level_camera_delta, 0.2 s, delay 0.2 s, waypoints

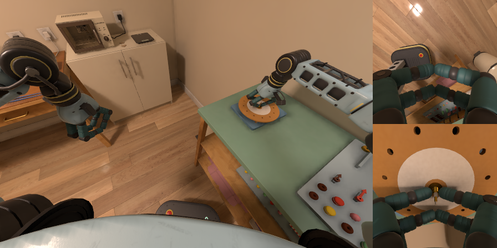R 336 417 437, -3 99 17, -99 0 -17, 8, tips 19 -11 110, 19 13 110, -19 6 107, -19 -6 107. L -283 334 228, 0 100 0, 28 0 96, 0, tips 19 6 109, 19 -7 108, -19 -6 109, -19 7 109. Base. Camera 455, 0 80 60, 100 0 0

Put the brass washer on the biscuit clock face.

R500501500498500500493t500502499i500498498m500498499r500500499 L500500500t500498499i500501499m500501499r500499499 B500500500
